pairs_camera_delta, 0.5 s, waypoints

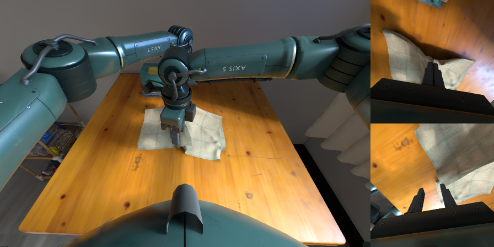R -21 32 455, -1 69 72, 27 -69 67, 40. L -14 -94 586, 1 71 71, 100 2 -3, 2. Base. Head 0 46. Camera 1210, 0 -70 -72

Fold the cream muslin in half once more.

R: position x=+0 y=-4 z=-5 rotation rx=-0.5 ry=+14.8 rz=+15.2 | L: position x=+0 y=+0 z=+0 grip=+2 | base forward=+0 left=+0 turn_left=+0.0
